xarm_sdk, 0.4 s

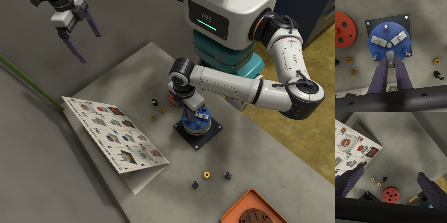R 541 -225 362, 0 0 -100, -82 -58 0, 128. L 429 174 164, 0 0 -100, 4 100 0, 17. Base. Camera 654 481 866, -22 -47 -86, -74 65 -16
right.set_servo_cartesian([540.9, -225.5, 362.0, 180.0, 0.1, -54.8])
right.set_gripper_position(850)
left.set_servo_cartesian([428.6, 173.9, 164.5, 179.9, -0.1, 177.9])
left.set_gripper_position(114)
base.move(0.0, 0.0, 0.0)

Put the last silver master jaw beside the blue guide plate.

right.set_servo_cartesian([540.7, -225.5, 362.2, 180.0, 0.1, -54.8])
left.set_servo_cartesian([428.8, 174.1, 151.3, 180.1, -0.1, 177.9])
left.set_gripper_position(1)
